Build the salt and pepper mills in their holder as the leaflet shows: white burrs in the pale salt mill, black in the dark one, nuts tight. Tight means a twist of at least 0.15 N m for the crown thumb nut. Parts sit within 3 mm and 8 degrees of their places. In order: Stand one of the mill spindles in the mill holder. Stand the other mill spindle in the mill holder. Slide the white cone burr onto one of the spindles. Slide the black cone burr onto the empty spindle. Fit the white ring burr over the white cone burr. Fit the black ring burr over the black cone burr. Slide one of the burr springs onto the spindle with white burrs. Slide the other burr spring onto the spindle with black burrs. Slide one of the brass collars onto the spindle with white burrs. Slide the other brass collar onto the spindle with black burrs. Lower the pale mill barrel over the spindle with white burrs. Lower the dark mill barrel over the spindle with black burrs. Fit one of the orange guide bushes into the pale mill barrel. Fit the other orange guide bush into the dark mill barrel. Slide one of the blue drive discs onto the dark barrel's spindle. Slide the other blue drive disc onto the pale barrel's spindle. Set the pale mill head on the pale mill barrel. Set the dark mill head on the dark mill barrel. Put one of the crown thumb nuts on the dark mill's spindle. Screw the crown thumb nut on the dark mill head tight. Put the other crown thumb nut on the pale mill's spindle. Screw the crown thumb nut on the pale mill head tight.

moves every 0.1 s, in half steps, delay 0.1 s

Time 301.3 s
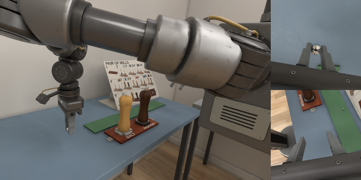C516 R562561478452576457434500575051e657493509 L450579380500600501435499576023e451487324

L558422553498472499500e521434551
L563426553500472500500e527428553
L566432553500472500500e530434555
L566434555500470500500e529446554
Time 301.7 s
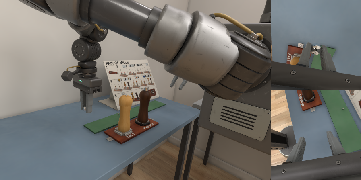C516 R562561478452576457434500575051e657493509 L463563391499600500421499561023e456472335

L571438556499468497500e532452559
L574442558499466497500e541442560
L576452555501466498500e544448560
L575464550500464500500e539464556
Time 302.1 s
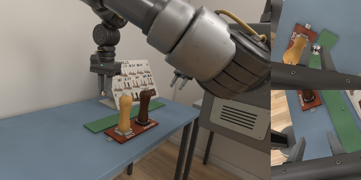C516 R562561478452576457434500575051e657493509 L477551403500600500409500541023e464461347

L570478543500462500500
L558494533500462500500
L545508523501464498500
L528516512501470498500
